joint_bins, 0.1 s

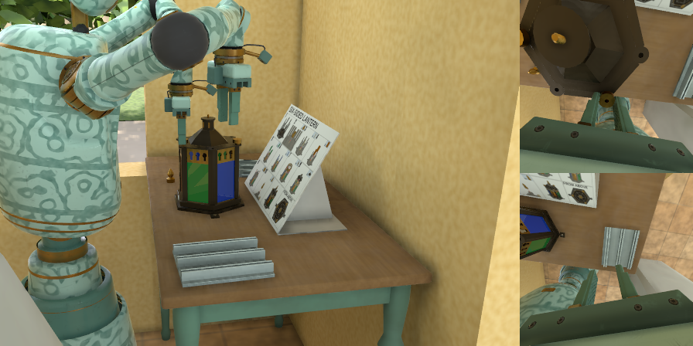R joints 148 65 -116 128 155 -114 85, 359 -280 1102, -1 -1 -100, 20 -98 0, 34. L joints 134 11 -116 123 131 -68 102, 334 24 987, 0 0 -100, -26 -96 0, 25. Torso joints 292. Base. Camera -42 -1389 1336, 38 88 -29, 92 -39 2

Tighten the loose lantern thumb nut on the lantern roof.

128 128 128 128 128 128 128 79 120 131 136 129 125 117 90 0 128 128 128 128
